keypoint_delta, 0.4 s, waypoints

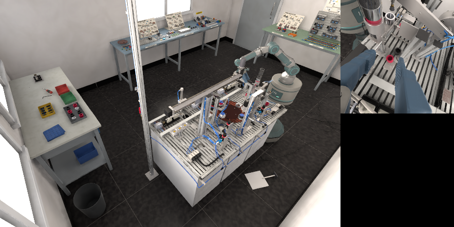R 896 1240 1887, 49 79 -38, -62 1 -78, 51. Base. Camera 2240, 0 68 73, 100 0 0

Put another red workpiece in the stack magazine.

R515637484510489494512488493 B500500500
